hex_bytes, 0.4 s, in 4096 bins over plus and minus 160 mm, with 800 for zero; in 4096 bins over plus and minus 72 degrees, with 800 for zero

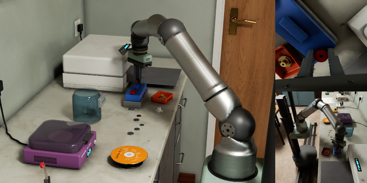R 14 678 1878, 0 100 0, -62 0 78, 24. Camera 752, 0 36 93, 100 -1 0

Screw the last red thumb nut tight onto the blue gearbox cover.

7FE8058008047FFD2EFEE
